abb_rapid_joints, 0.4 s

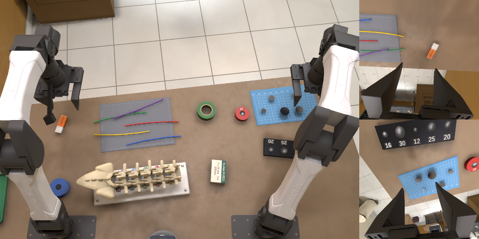R joints -19 35 61 84 90 -18, 412 -439 109, -1 0 -100, 2 100 0, 75. L joints 0 25 73 82 88 -3, 397 295 124, -1 -3 -100, 5 100 -3, 75. Camera -1 -44 1034, 36 0 -93, 0 -100 0
T_ROB_R: MoveAbsJ [-19.3,35.1,61.4,84.1,90.4,-18.4], vmax, fine, tool0;
T_ROB_R: g_MoveTo 75.0;
T_ROB_L: MoveAbsJ [0.2,25.0,73.4,82.1,88.2,-2.6], vmax, fine, tool0;
T_ROB_L: g_MoveTo 75.0;

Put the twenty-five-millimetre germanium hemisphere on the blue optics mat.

Stop;
